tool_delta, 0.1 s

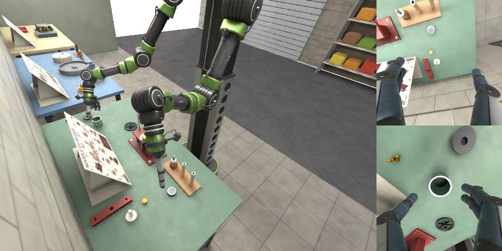R -558 747 925, 0 100 0, -1 0 100, 86, tips 0 -52 145, 12 51 147, -12 51 147. L -67 514 371, -1 100 0, 38 0 -93, 126, tips 0 75 145, 12 -74 147, -12 -74 147. Base. Camera 856, 6 65 75, 100 -9 0

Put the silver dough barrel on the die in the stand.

R500500500500501500500t500500500i500500500m500500500 L501500500 B500500500
